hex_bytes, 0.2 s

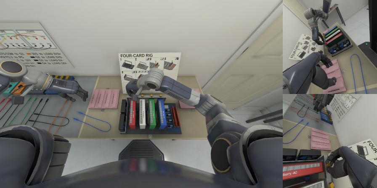R -49 498 310, 0 100 -1, -83 0 56, 2, tips 11 38 123, 24 56 125, 6 55 125, -10 44 56, -22 42 51. L -332 437 248, 0 100 0, -98 0 -18, 39, tips 15 -20 124, 23 -73 125, 7 -74 125, -10 -40 66, -21 -39 59. Base. Head 0 57. Camera 646, 0 84 54, 100 0 0

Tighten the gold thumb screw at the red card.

7FD7FD7FF7E77F5928FFF80D8077FD80080080080080080080080080080080080080080080080080080098F800800800800800800800800800800800800800800800800800800800800
